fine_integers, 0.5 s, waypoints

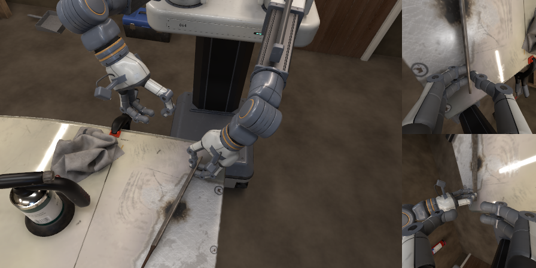R 627 -157 234, 26 54 -80, -23 -77 -60, 36, tips 0 -27 129, 12 26 131, -12 26 130. L 646 -64 78, 0 -46 -89, -42 -81 42, 0, tips 0 8 145, 12 -9 147, -12 -6 146. Camera 1012 -59 711, -60 0 -80, -9 99 6
62737,-15672,23430,-24786,4072,-2310,3633,0,-2741,12924,1151,2621,13122,-1152,2583,13046,64643,-6370,7812,26101,-5789,1379,0,0,809,14454,1152,-906,14729,-1152,-555,14562

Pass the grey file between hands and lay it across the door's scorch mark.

62736,-15641,23433,-24788,4072,-2310,3655,0,-2733,12926,1152,2633,13113,-1151,2595,13037,64642,-6326,6591,26119,-5789,1510,0,0,-2096,12552,1151,2263,12739,-1151,1567,13449
